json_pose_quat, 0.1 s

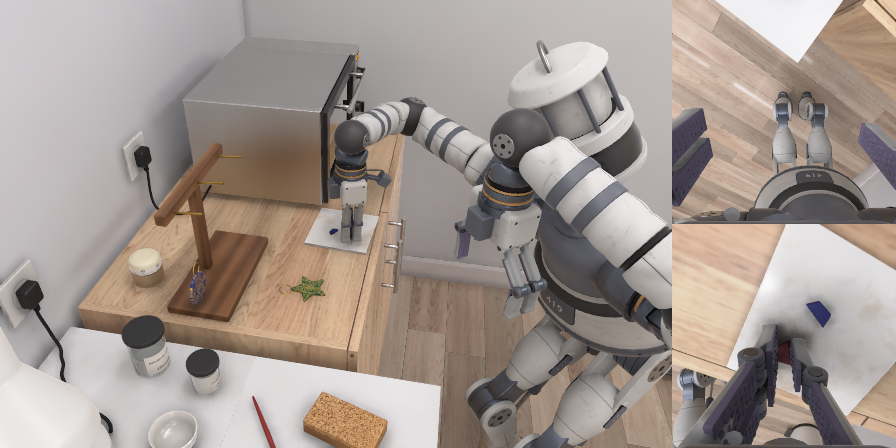R 346 -358 26, 1 2 -100, -23 -97 -3, 11. L 343 77 236, 0 0 -100, 0 -100 0, 120. Camera 787 524 777, -34 -73 -59, -91 42 0
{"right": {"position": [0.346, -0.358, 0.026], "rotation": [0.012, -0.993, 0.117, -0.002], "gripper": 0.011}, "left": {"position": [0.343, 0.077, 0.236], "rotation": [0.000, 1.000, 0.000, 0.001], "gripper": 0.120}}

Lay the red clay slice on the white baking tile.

{"right": {"gripper": 0.026}}
